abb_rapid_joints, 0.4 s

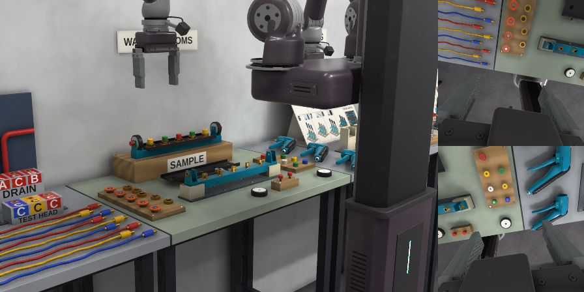R joints 28 25 24 106 0 25 -28, 373 -353 1078, 0 0 -100, 0 -100 0, 94. L joints 23 11 17 120 0 32 -23, 342 310 1152, 0 0 -100, 0 -100 0, 94. Torso joints 885. Base. Camera -739 1107 1298, 71 -66 -23, -68 -73 0
T_ROB_R: MoveAbsJ [27.9,25.1,23.6,106.0,0.0,25.3,-27.9], vmax, fine, tool0;
T_ROB_R: g_MoveTo 94.0;
T_ROB_L: MoveAbsJ [22.7,11.1,16.9,120.2,-0.1,31.8,-22.6], vmax, fine, tool0;
T_ROB_L: g_MoveTo 94.0;
Set_torso [884.9];
Set_base [0.0,0.0,0.0];

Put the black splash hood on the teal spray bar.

T_ROB_R: MoveAbsJ [27.9,25.1,23.7,106.0,0.0,25.2,-27.9], vmax, fine, tool0;
T_ROB_L: MoveAbsJ [22.8,11.2,16.9,120.2,0.0,31.8,-22.8], vmax, fine, tool0;
Set_base [0.4,-0.4,0.0];
